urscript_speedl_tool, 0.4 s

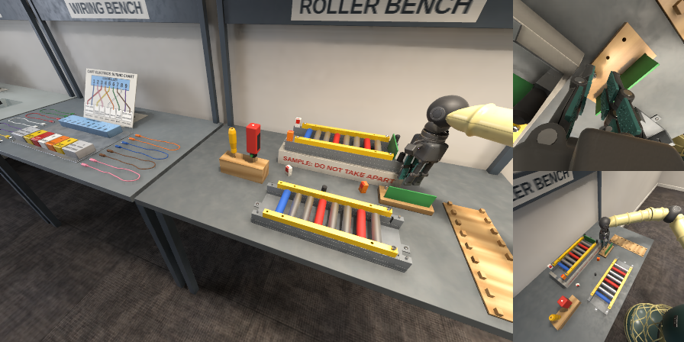R 524 450 553, -1 100 -2, 4 -2 -100, 22. Base. Camera 541, 0 61 80, 100 0 0

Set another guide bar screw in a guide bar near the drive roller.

speedl(in_tool([0.008, -0.010, 0.050, -0.01, 0.00, 0.03]), a=5)
rq_move(205)
set_base([0.000, 0.000, 0.000])
